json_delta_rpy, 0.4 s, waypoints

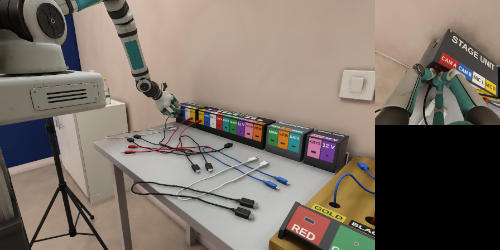R 688 308 64, 73 -1 -69, -27 -93 -27, 8, tips 0 -8 141, -4 4 132, 5 8 143, -6 17 143, -17 -13 144. Base. Camera -31 -608 350, 62 72 -29, 75 -66 -3

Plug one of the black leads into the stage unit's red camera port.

{"arm": {"position": {"x": 3.8, "y": -0.7, "z": 0.0}, "rotation": {"roll": 0.0, "pitch": -0.3, "yaw": 0.0}, "grip": 0.04, "thumb": {"thumb_x": 0.0, "thumb_y": -3.4, "thumb_z": 1.1}, "index": {"index_x": 13.2, "index_y": -6.5, "index_z": 9.3}, "middle": {"middle_x": -0.8, "middle_y": -2.0, "middle_z": -2.0}, "ring": {"ring_x": -1.0, "ring_y": -3.9, "ring_z": -1.9}, "little": {"little_x": 4.8, "little_y": 6.0, "little_z": -2.9}}, "base": {"forward": -0.1, "left": -0.1, "turn_left": 0.0}}
